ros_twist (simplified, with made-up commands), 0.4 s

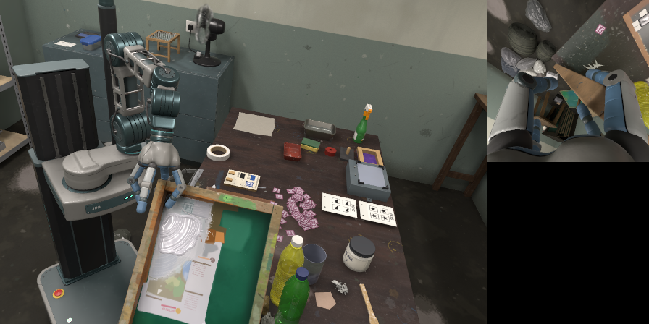R 431 70 344, 38 -32 -87, 72 69 6, 57, tips 0 -37 157, 57 0 161, 0 38 157, -97 0 156. Camera 1109 -253 1006, -61 56 -57, 61 78 12

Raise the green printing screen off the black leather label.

twist: {linear: {x: 0.124, y: -0.149, z: 0.153}, angular: {x: 0.15, y: -0.18, z: 0.08}}
gripper: {position: 0.057}
thumb: {thumb_x: 0.000, thumb_y: 0.000, thumb_z: 0.000}
index: {index_x: -0.012, index_y: 0.000, index_z: -0.003}
middle: {middle_x: 0.000, middle_y: 0.000, middle_z: 0.000}
ring: {ring_x: 0.000, ring_y: 0.000, ring_z: 0.000}
